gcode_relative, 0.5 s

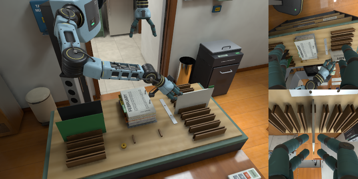R 625 -312 171, 64 30 -71, -42 91 0, 17, tips 19 -16 131, 19 16 131, -19 16 131, -19 -17 131. L 418 -71 372, 5 -23 -97, 97 23 0, 112, tips 19 66 131, 19 -66 131, -19 -66 131, -19 66 131. Base. Camera 533 -1002 768, -14 75 -65, 99 17 -2

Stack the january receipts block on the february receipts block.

T1 G91 G1 X17.5 Y7.7 Z-20.1 A0.0 B0.0 C0.0 S17.0
T2 G91 G1 X-0.3 Y0.1 Z0.1
